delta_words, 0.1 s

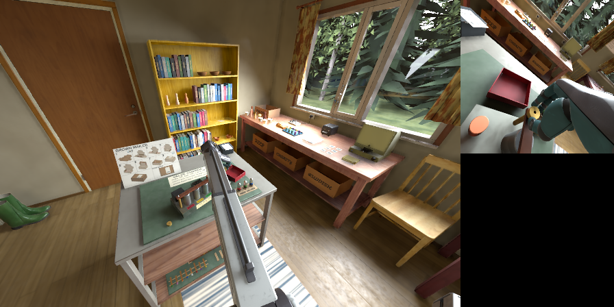R -40 632 865, 0 100 0, 88 0 48, 17, tips 15 34 121, 24 67 123, 6 64 123, -8 29 70, -16 30 59. Base. Camera 798, 0 51 86, 100 0 0

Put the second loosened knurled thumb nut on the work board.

R right 0 ccw 16 close 15t502515494i499490498m499490496r500500496l500500499 B500500500
